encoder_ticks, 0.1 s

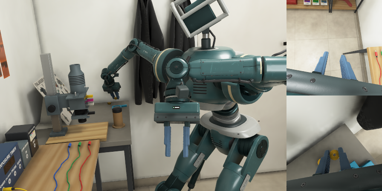R joints 13 109 -74 64 -71 55 -76, 68 -811 49, -39 -29 -88, -60 80 0, 22. L joints 124 59 -114 108 -102 90 -90, 497 354 239, 36 35 -87, 70 -71 0, 32. Torso joints 263. Base. Camera 884 834 562, -51 -81 -27, -83 55 -7
2191,3287,1207,2774,1234,2673,1184,22,3463,2716,749,3280,892,3076,1026,32,263,0,0,2048

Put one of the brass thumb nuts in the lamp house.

2174,3276,1281,2746,1235,2773,1261,14,3464,2717,749,3281,891,3076,1026,32,263,0,0,2048
